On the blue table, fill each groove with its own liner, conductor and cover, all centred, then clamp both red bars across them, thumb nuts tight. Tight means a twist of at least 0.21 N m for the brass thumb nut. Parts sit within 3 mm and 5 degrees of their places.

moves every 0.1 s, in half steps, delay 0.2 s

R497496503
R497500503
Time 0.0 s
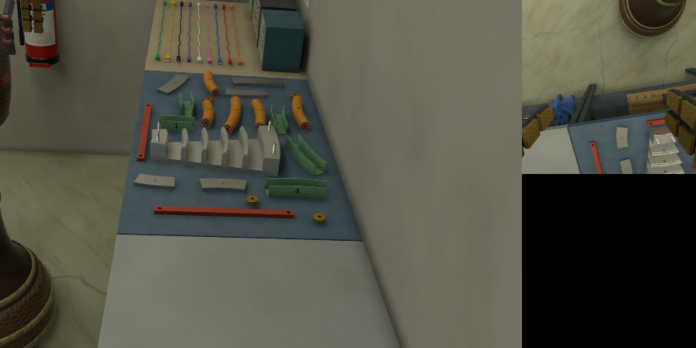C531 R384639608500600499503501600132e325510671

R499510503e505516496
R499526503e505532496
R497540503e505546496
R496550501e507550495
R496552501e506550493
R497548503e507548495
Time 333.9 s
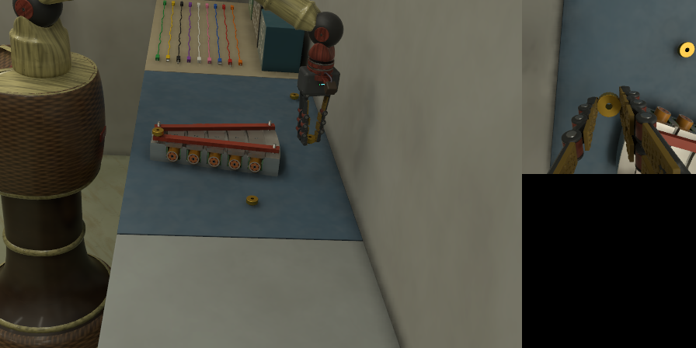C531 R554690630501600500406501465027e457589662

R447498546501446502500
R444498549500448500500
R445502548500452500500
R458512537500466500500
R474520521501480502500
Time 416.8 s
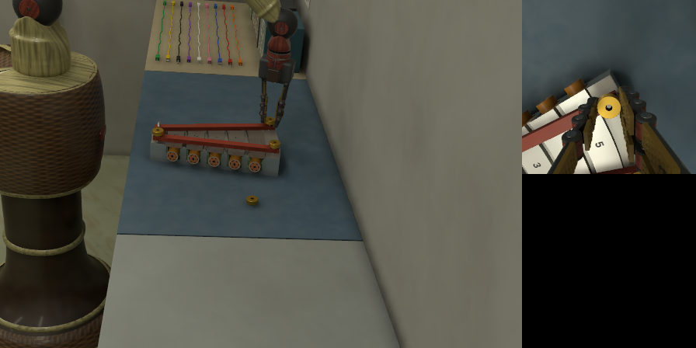C531 R532706680500600501591500458027e447574686

R496492495498616501509
R497492497499610503500
R497492497499572503500
hold
R497492499500504500500
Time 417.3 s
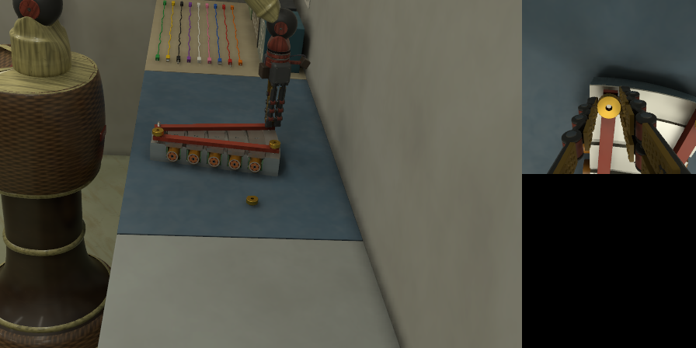C531 R532706680500600501526501403029e447574686

hold
hold
hold
hold
hold
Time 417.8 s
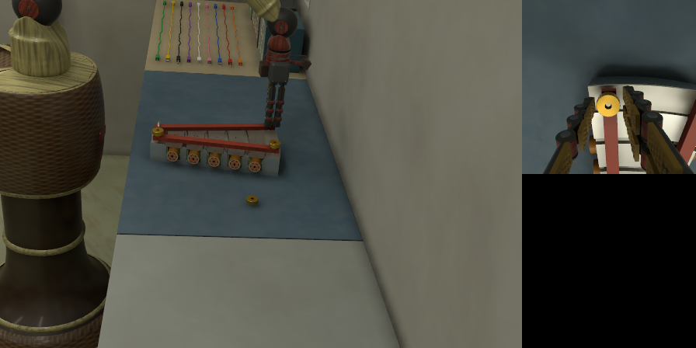C531 R532705679500600500521500402036e447574686

R497496499500454500500
R497498499501410497500
R497498499501386497500
R497496499500384500500
R497496499500384500500
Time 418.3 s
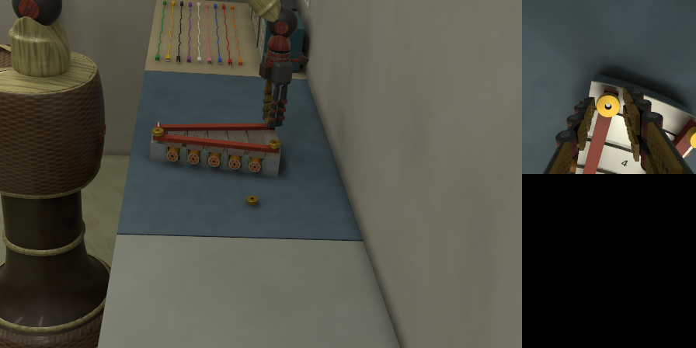C531 R532705679500600501557500418036e447574686

R497496499500384500500
R497498499502384499500
R497496499502384499500
R497496499502384499500
R497496499500384500500
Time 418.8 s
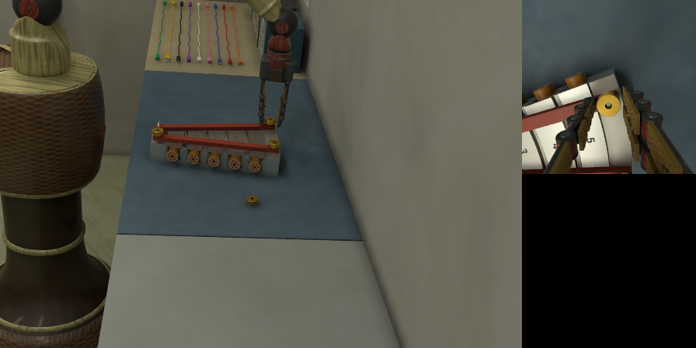C531 R532705679500600500599500516036e447575686

R497496499499384498500
R497498499501386497500
R497496499502386499500
R497496497500384500500
R499496498500384500500
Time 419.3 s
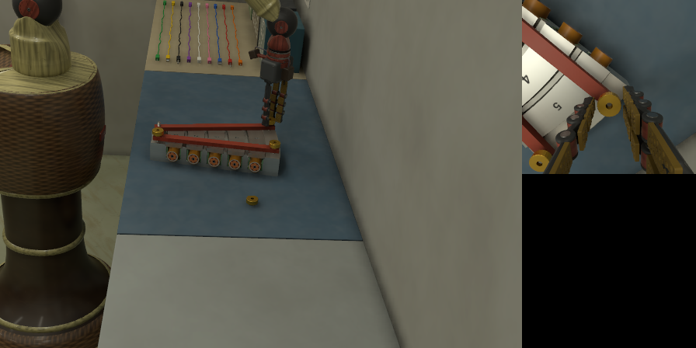C531 R532705679500600500548500588036e447574686

R497498499500384500500
R497498499502384499500
R497496499501384497500
R499496498501384497500
R497496499499384498500
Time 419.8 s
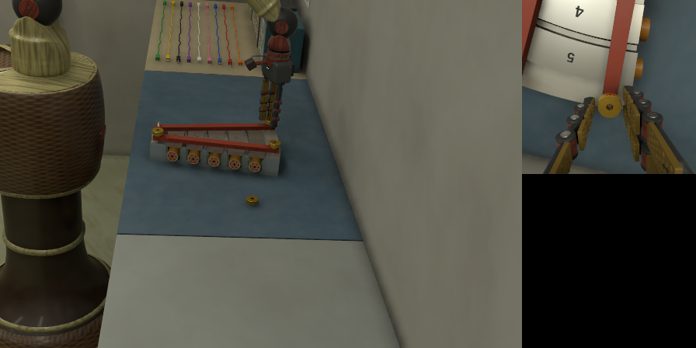C531 R532705679500600500450500587036e447574686

R497498499500384500500
R497496499500384500500
R497496499500386500500
R497496499501386497500
R497496499502384499500
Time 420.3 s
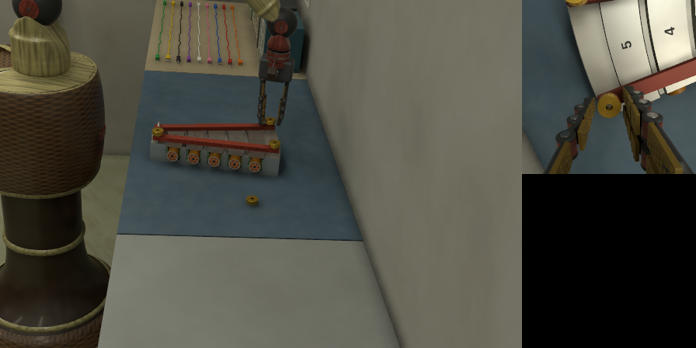C531 R532705679500600500400500503036e447574686

R497496499502384499483
R499496498500384500500
R497498499499392498500
R497498499501428497500
hold
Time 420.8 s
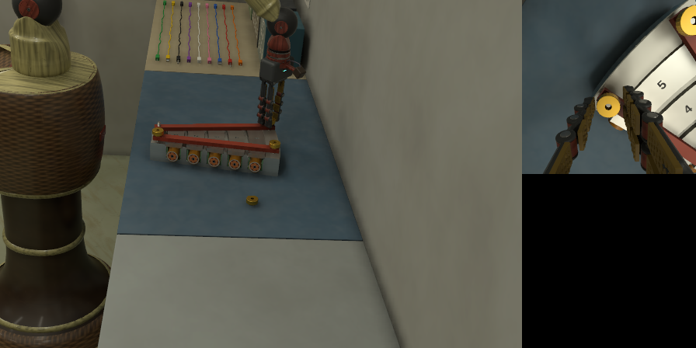C531 R532705679500600500444500417036e447574686

R497496499500496500500
hold
hold
hold
hold
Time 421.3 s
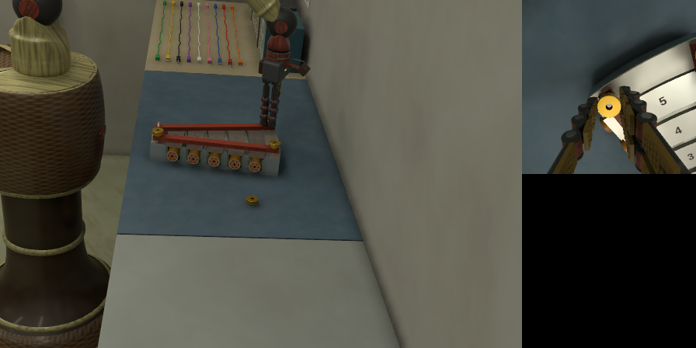C531 R532705680501600500463500407028e447574686

R497496497500544500500
R497496497500590500500
R497496497500614500500
R497496497501616502500
R497496499501616502500
R497496499499616503500
